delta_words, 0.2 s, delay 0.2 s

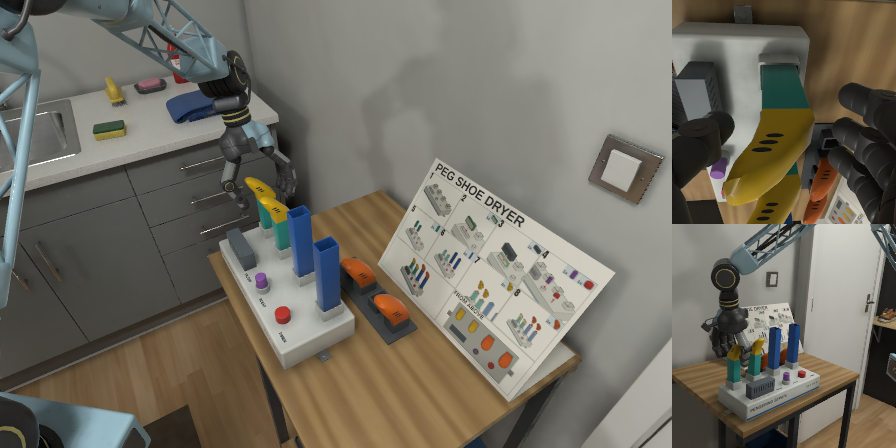R -188 566 802, 19 98 -12, 85 -10 51, 81, tips 0 -54 176, 30 51 179, 0 51 178, -30 53 179. Base. Camera 753, -2 64 77, 100 3 0

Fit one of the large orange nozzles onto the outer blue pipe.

R left 20 up 60 away 2 close 1t500501500i500499500m500500500r500498500 B500500500
